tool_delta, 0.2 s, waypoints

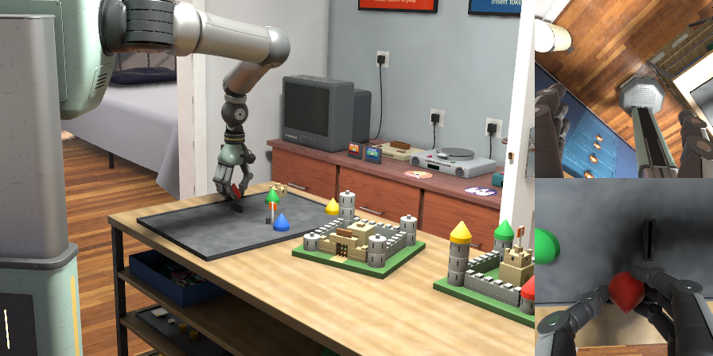R -90 567 1926, -1 100 -1, -76 -1 -65, 35, tips 0 -25 144, 23 17 146, 0 28 147, -23 16 145. L -684 189 1935, 0 100 0, 99 0 -11, 126, tips 0 76 145, 23 -74 147, 0 -74 147, -23 -74 147. Base. Camera 613, 0 26 96, 100 -1 0

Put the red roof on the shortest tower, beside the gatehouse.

R522504472500500504485t500524491i500490496m500480495r500490496 L499500500500500500500 B500500500
